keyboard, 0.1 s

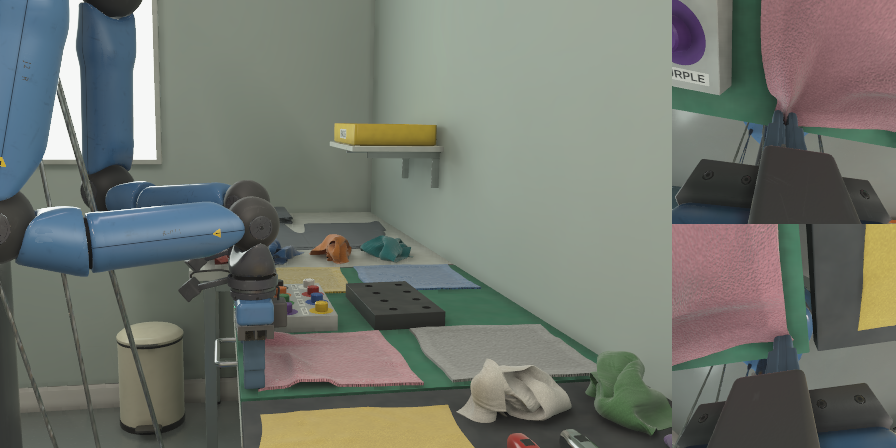R -112 365 912, 1 100 0, 19 0 -98, 0. L -143 358 1091, 0 100 0, 19 0 -98, 4. Base. Camera 1181, 0 15 99, 100 -1 0

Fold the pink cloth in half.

R> a2 s1 L> f1 x4
